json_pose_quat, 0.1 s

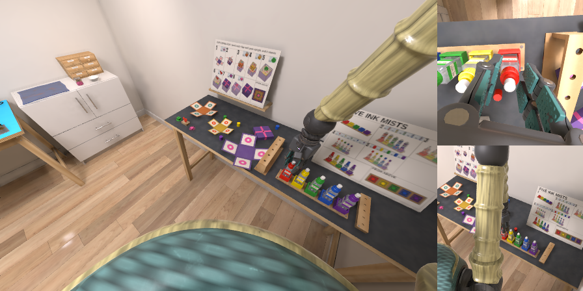R 562 -219 107, 1 0 -100, 72 69 1, 34. Camera 128 17 623, 67 14 -73, 21 -98 0
{"arm": {"position": [0.562, -0.219, 0.107], "rotation": [0.003, 0.391, 0.920, 0.002], "gripper": 0.034}}

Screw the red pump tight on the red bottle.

{"arm": {"position": [0.562, -0.219, 0.109], "rotation": [0.002, 0.156, 0.988, 0.002]}}
